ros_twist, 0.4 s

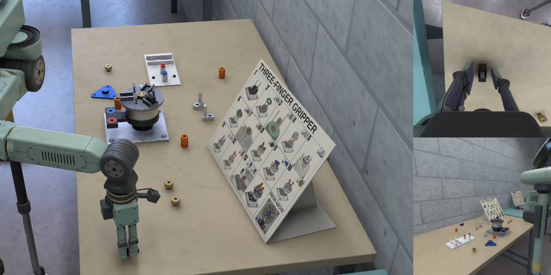R 584 -450 34, 0 0 -100, -42 91 0, 38. Base. Camera 825 -1555 1139, -4 81 -58, 100 7 3

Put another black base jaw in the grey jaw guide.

twist: {linear: {x: -0.001, y: 0.000, z: 0.000}, angular: {x: 0.00, y: 0.00, z: 0.00}}
gripper: {position: 0.010}
cmd_vel: {linear: {x: 0.000, y: 0.000}, angular: {z: 0.000}}
